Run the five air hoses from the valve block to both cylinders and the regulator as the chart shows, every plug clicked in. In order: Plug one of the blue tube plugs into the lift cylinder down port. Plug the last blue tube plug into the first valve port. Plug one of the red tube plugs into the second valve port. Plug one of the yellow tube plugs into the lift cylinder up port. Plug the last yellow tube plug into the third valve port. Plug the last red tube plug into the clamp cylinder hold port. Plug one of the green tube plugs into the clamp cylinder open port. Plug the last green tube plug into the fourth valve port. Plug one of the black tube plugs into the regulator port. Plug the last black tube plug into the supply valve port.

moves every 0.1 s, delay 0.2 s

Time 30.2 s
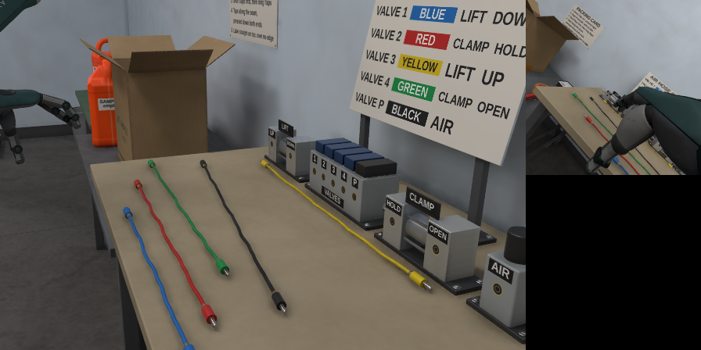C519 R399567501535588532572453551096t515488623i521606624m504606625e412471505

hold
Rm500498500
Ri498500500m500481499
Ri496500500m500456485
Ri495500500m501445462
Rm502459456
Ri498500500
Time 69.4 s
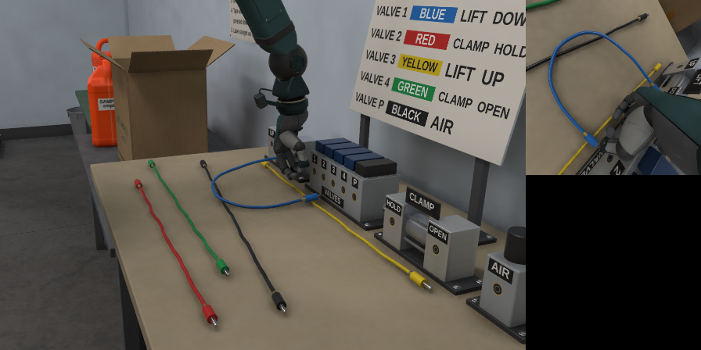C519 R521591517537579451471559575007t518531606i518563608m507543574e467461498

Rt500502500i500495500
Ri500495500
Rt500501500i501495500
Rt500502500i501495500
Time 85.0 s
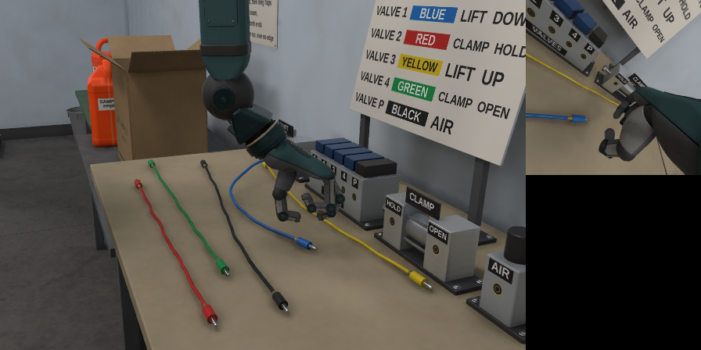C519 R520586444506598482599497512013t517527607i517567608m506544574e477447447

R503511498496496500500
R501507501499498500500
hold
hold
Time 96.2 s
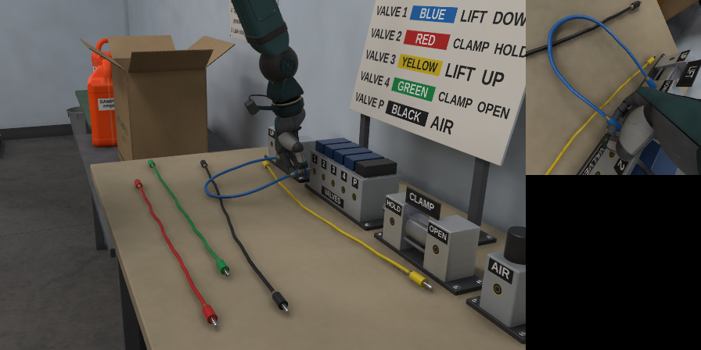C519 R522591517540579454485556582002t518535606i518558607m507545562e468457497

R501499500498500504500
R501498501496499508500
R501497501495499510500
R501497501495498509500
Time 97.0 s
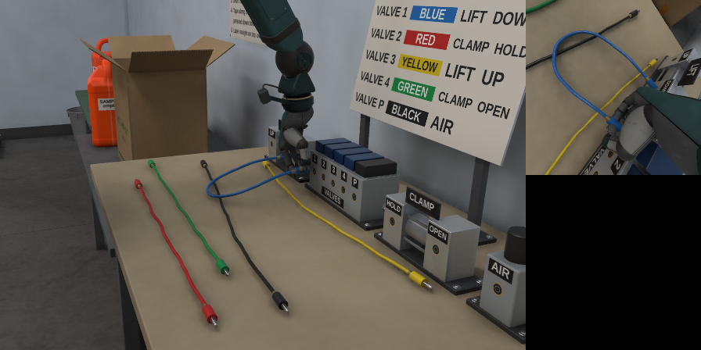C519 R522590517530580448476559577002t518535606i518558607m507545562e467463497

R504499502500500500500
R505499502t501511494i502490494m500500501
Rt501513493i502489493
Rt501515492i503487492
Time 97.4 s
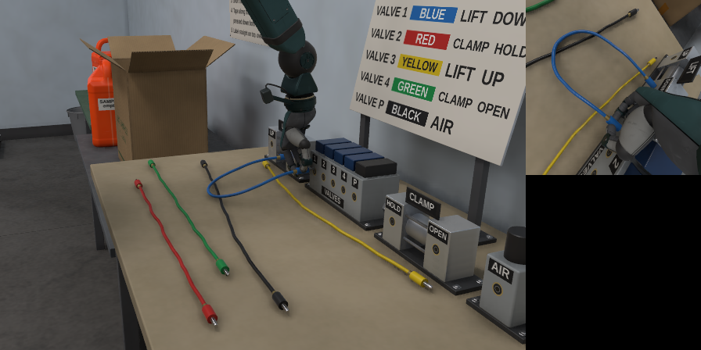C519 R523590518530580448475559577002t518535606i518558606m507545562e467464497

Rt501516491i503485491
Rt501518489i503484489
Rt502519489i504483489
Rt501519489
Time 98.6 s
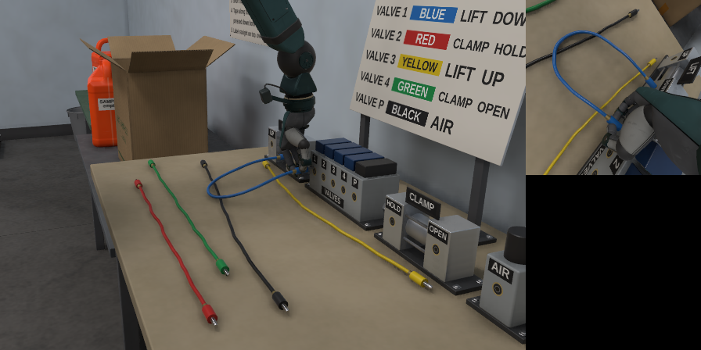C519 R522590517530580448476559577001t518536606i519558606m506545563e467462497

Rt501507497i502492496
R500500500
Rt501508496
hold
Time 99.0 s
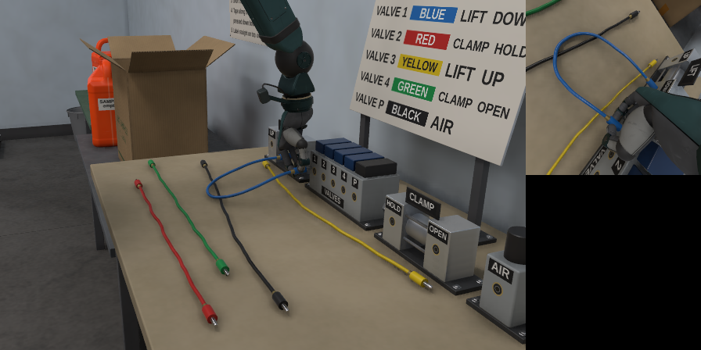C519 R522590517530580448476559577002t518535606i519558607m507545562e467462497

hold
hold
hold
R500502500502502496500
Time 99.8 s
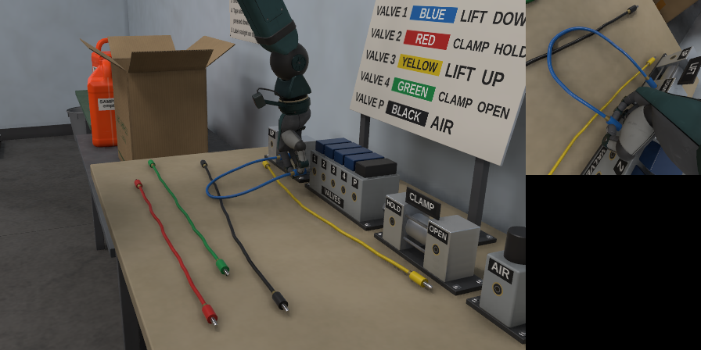C519 R522591517534580450485557581002t518535606i520558607m507545562e467460497

R504501501
R504501502
R504500502
R504500502
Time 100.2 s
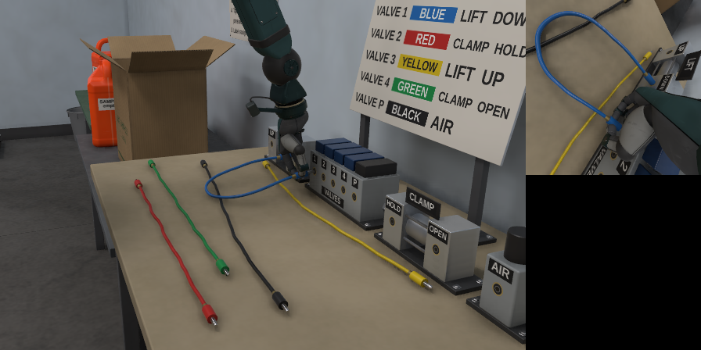C519 R523592518536580452491554583002t518535606i520558607m507545562e468460497

R503500501
hold
Rt502511495i501491495m500500501
Rt502513493i501489493
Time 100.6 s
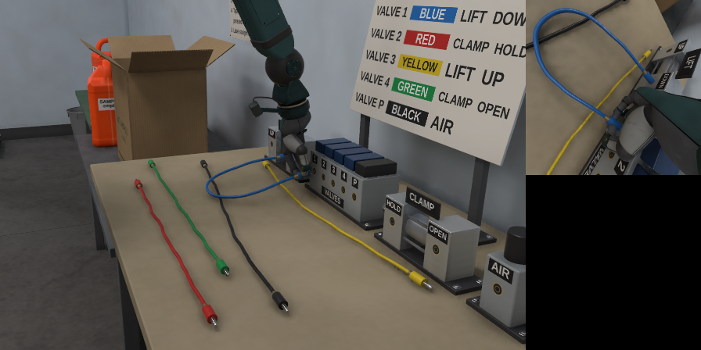C519 R524592518536580452490554583002t518535606i520558607m507545562e467461497

Rt502515491i501487492
Rt502517490i502485491
Rt503518489i503484489
Rt503519488i501483489
Rt503519489
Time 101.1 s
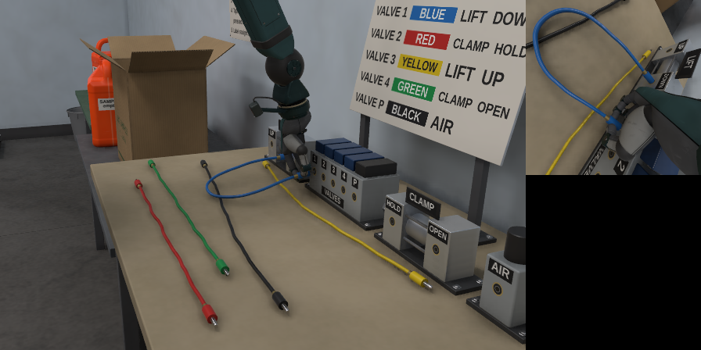C519 R524592518536580452490554583001t518536606i521558606m506545563e468461497

hold
R502498500500500500500
R502498500498499503500
R501498500496499507500
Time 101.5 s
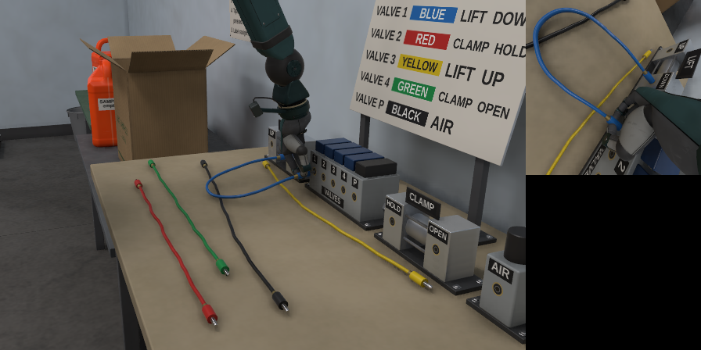C519 R524592518536580452490554583001t518536605i519558606m506545563e467461497

R501497500495499509500
R501498499495498509500
R501498500497499506500
R502499500
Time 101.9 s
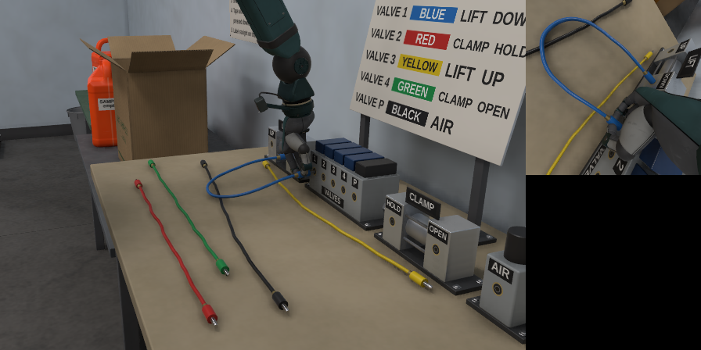C519 R524592518529580448483558580001t518536605i519558606m506545563e467465497

R502500501
R503500501500500500500
hold
hold
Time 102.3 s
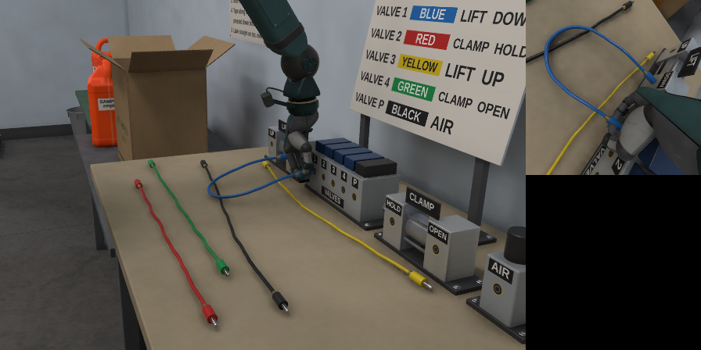C519 R524592518527580447481558579001t518536605i519558606m506545563e467467496

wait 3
R502499501
R503499501
R504499501
R505499502
R507498503
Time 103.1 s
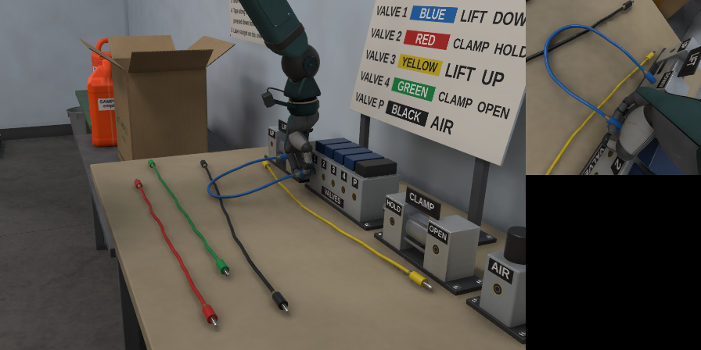C519 R524592518527580447480559579001t518536605i519558606m506545563e467468496

R508498503
hold
Rt502514493i502487492
R505499502t501505498i501495498
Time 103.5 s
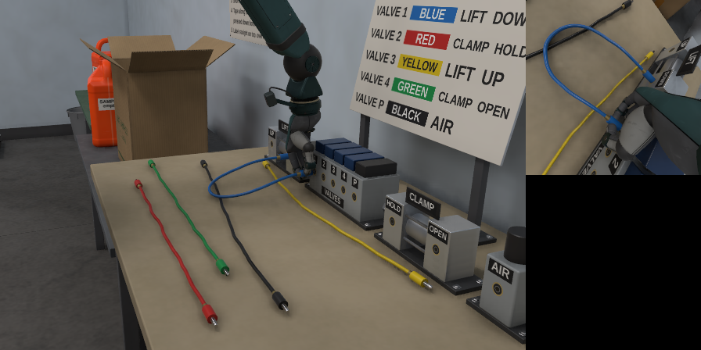C519 R525592518527580447480559578001t518536605i519558606m506545562e466469496

R502499501t500499500i500501500
Rt500497501i498503500
R502500500t500497500i499503500
R499499500499500501500
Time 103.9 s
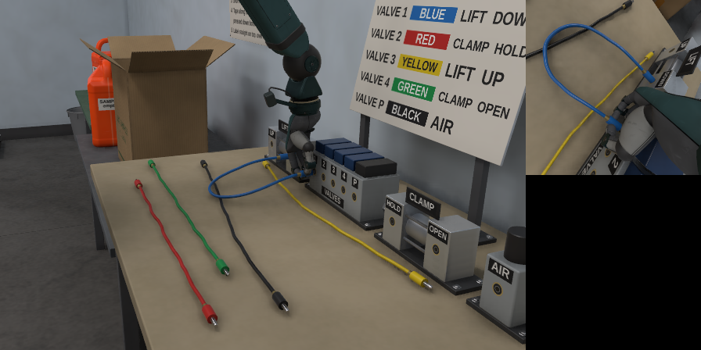C519 R525592518527580447480559578004t518534606i520560607m506545563e467468496

R496499499499498502500i499501500
R493499498498497503500
R491500498498496503500m500499501
R491499498498496503500t500499500i500501500m500499505
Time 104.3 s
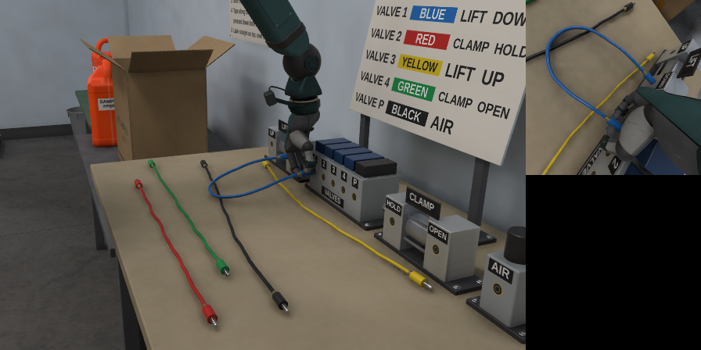C519 R524592518527580447476559577007t518532606i518562607m506545563e467467497

R492499498498496503500t499499500i499502501m500498507
R495499499t499499500m500498508
Rm500500506
Rt500499500m500501504
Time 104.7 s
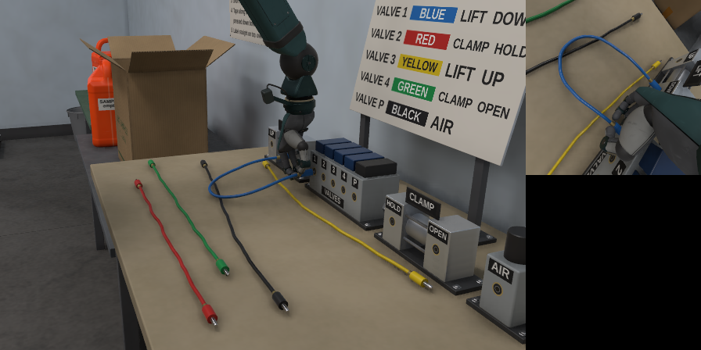C519 R521591517527580446470560574008t518531606i518563608m506543570e467466497

Rt500505500i500495500m500501503
hold
Rt500504500i501495500
Rt500502500i501495500
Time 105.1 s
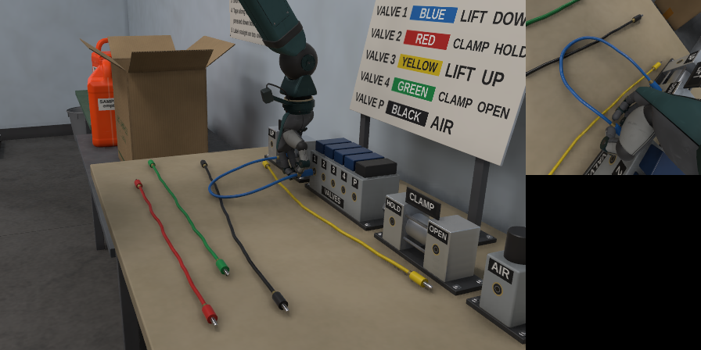C519 R521591517527580446470560574004t517534606i518560608m507544574e467466497

Ri501495500
Rt500501500i500495500
Rt500502500i500495500
Rt500499500i500499500
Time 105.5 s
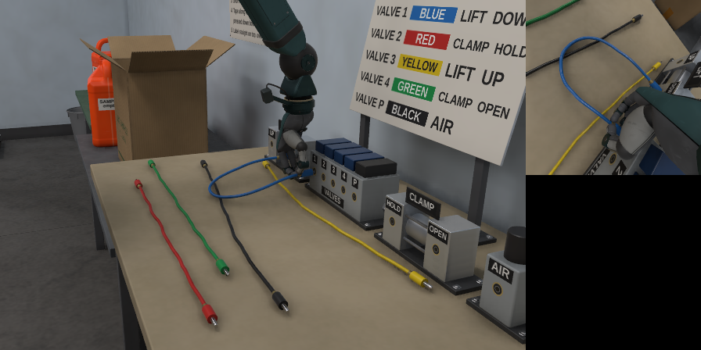C519 R521591517527580446470560574000t517536606i519555608m507544574e467466497

Rt501506497i502493496m500500498
Rt502514492i503486491m500500497
Rt503519488i504482486m500500497
Rt502519488i503482486m500500497
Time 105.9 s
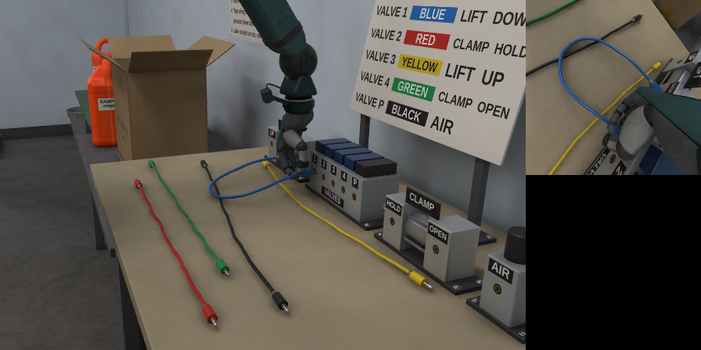C519 R521591517527580446470560574000t518536606i520554609m507544573e467466497

Rm500500497
Rt502519488m500500497
Ri504482486m500500497
R502500501
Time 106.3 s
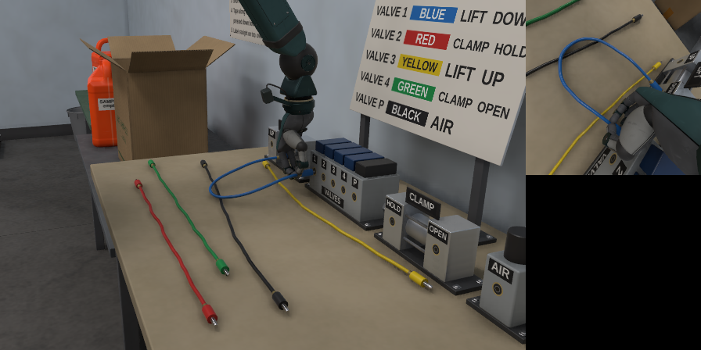C519 R521591517527580446470560574000t518536606i519553608m507544569e466466497

R505499502m500500497
R507498503t502520487i504481485m500500497
R510497505t503521487i505480485m500500497
R513496506m500501497
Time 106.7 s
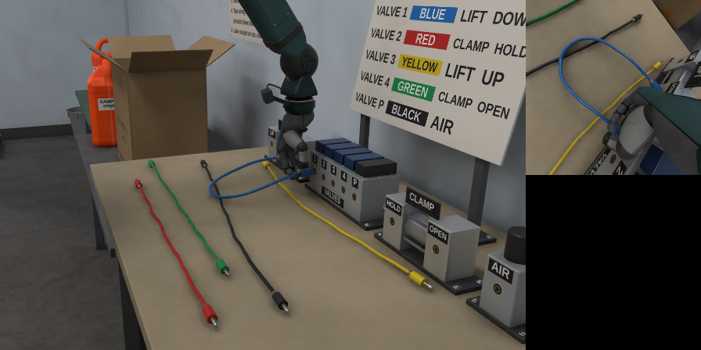C519 R521591517526580446470560574000t518537606i519553608m507544566e466467497

R514496507
R514496507i505480484
R512496506
hold
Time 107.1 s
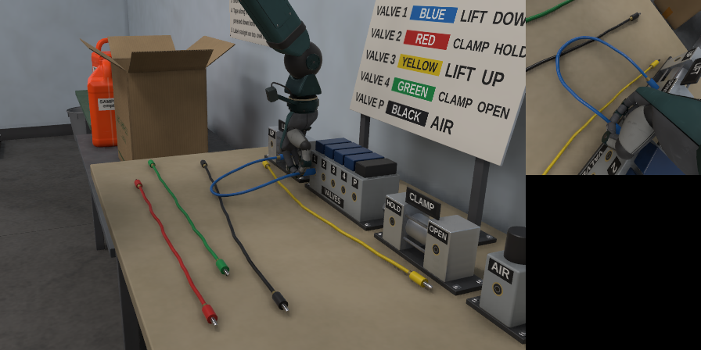C519 R523591518526580446470560574000t520537606i519553609m507545563e466470497

R512496505
R506498502
R500499500
R497500498
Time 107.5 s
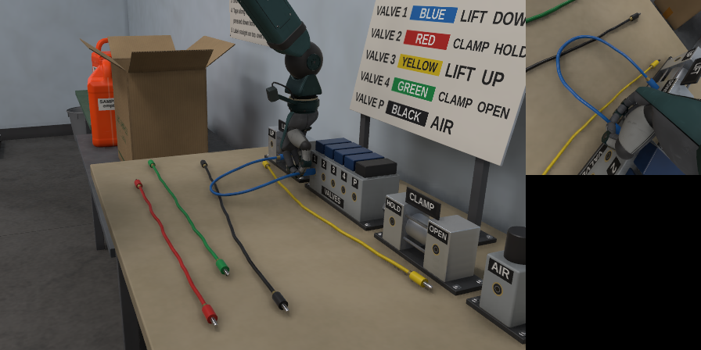C519 R523591518526580446470560574000t520538606i519553609m507545563e466470497

R494501497
R494501497
hold
hold
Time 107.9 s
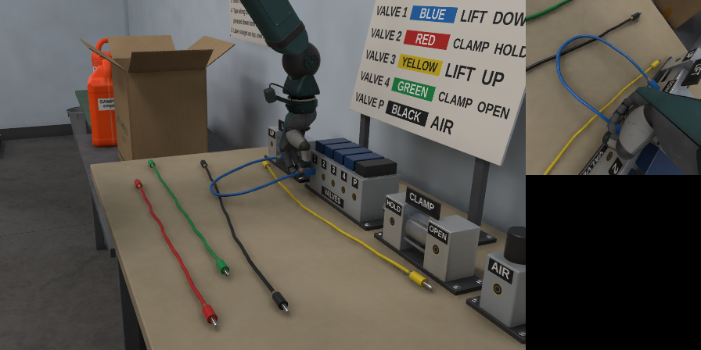C519 R522591518527580447471560575000t518538606i519553609m507545563e467467497

hold
R499499500500500500500
hold
hold
hold
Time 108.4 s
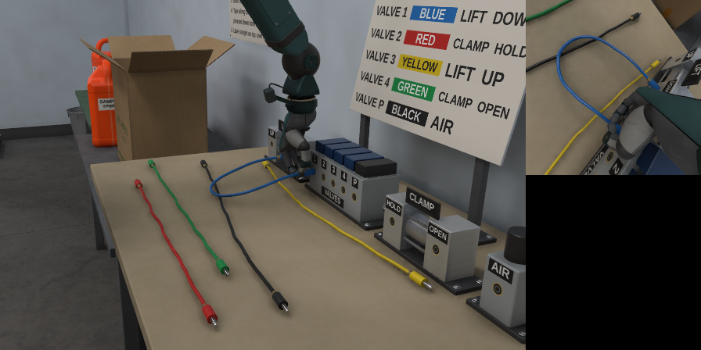C519 R522591518527580446471560575000t518538606i519553609m507545563e466467497

R500500500
hold
hold
hold
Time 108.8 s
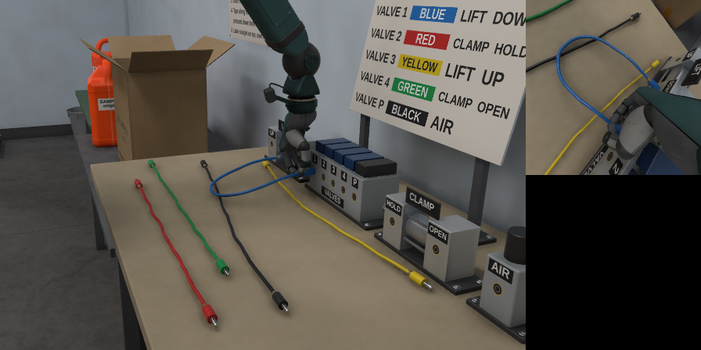C519 R522591518527580446471560575000t518538606i519553609m507545563e466468497

Rt502521486
R498500499t502518489i504483487m500500501
R496500498t500507496i501495494m500499505
Rt499494500i499509498m500499509
R496501498t499491501i498513499m500499506
Rt500489502i498513500
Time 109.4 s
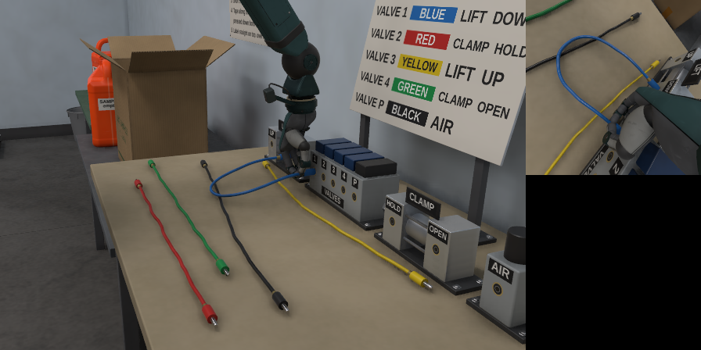C519 R522591518527580446471560575000t518538606i519554608m507544566e466467497

Ri499507501m499500502
Rt500497499i500502500m499500504
Rt500500499
Ri500499500
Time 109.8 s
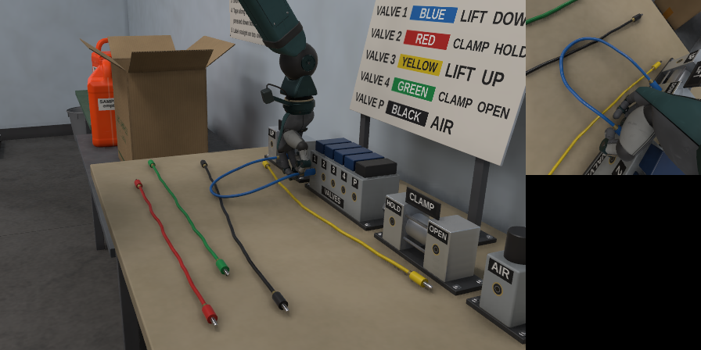C519 R521591517527580446471560575013t517527607i517567608m506543571e466466497

hold
R499495503
R497488507500499500500
R491479511501502499500
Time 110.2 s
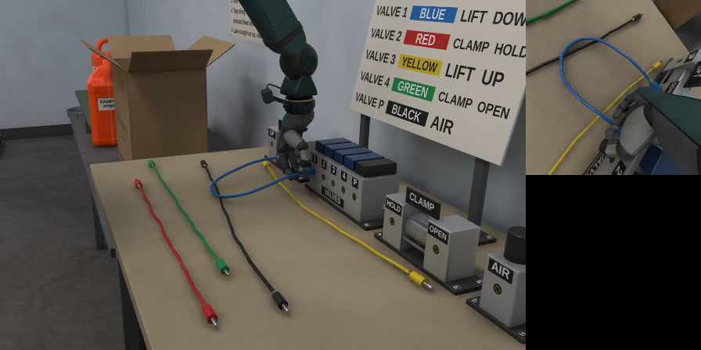C519 R521591517527580446471560575013t517527606i517567608m506543574e466466498

R484472513502507497500
R474471510504514496500
R462474505506521495500
R455481501508525494500
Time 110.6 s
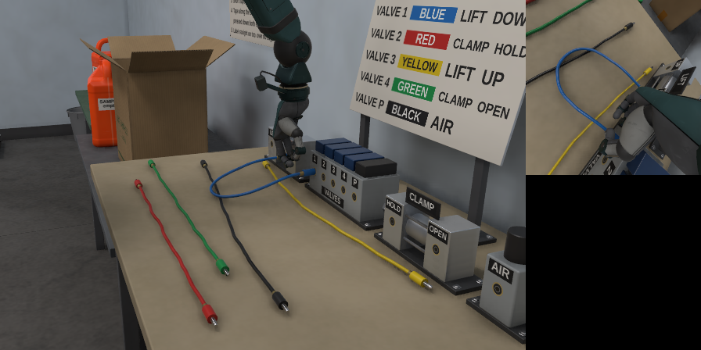C519 R516582522526580447477559578013t517528606i517567608m506543574e466450501

R453488499509526494500
R454494498510527496500
R456496497512527496500
R458497497513527497500
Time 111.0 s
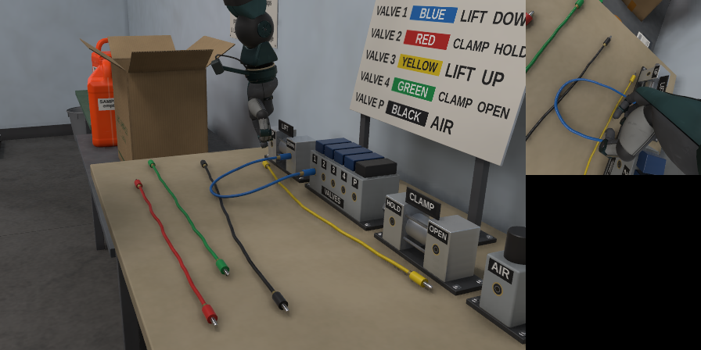C519 R498575522515585450510549586013t517528606i517567608m506543574e461434504

R458498497514527497500
R458500497515526498500
R458501497516526499500
R458503496517525500500
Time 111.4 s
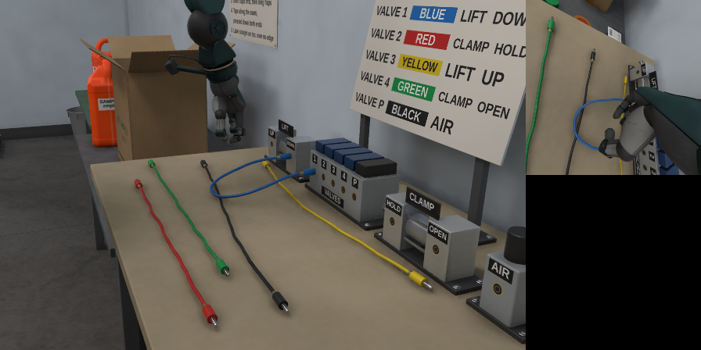C519 R480574521502593464546531583013t517528606i517567608m506543574e458429507

R457505496518524501500
R455509496519523502500
R454513496520522503500
R455521496520519504500
